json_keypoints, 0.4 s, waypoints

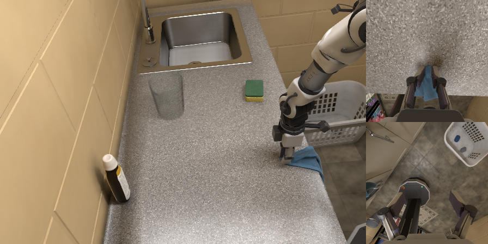R 563 -252 98, 0 0 -100, 0 -100 0, 96. L 498 299 16, 2 2 -100, 71 -71 0, 21. Camera 215 907 803, 56 -46 -69, -71 -69 -11
{"right": {"points": [562.9, -252.3, 218.0, 562.8, -194.2, 98.0, 562.5, -310.2, 98.0]}, "left": {"points": [495.4, 296.7, 136.1, 512.3, 284.3, 16.1, 483.0, 313.6, 16.1]}}

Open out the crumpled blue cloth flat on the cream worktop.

{"right": {"points": [563.0, -252.1, 217.8, 563.0, -194.2, 97.8, 562.8, -310.2, 97.8]}, "left": {"points": [496.0, 297.0, 135.0, 512.7, 285.1, 15.1, 484.1, 313.6, 15.0]}}
